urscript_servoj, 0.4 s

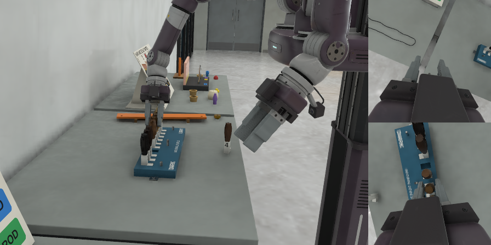R joints -9 79 4 74 -122 -33 47, 512 -14 98, -1 47 -88, 100 0 -1, 29. L joints 78 33 33 117 -60 -40 -4, 252 483 230, 60 15 -78, 26 -97 1, 46. Torso joints 890. Base. Camera 327 1191 474, 7 -95 -29, -100 -8 3
servoj([-0.1518, 1.3705, 0.0741, 1.2849, -2.1307, -0.5824, 0.8165]) # right
rq_move(175) # right
servoj([1.3565, 0.5735, 0.5820, 2.0449, -1.0412, -0.6993, -0.0717]) # left
rq_move(129) # left
set_torso([0.890])
set_base([0.000, 0.000, 0.0000])

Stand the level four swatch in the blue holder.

servoj([-0.1519, 1.3342, 0.0701, 1.3129, -2.1616, -0.5978, 0.8246]) # right
servoj([1.3579, 0.5732, 0.5822, 2.0455, -1.0421, -0.6998, -0.0723]) # left
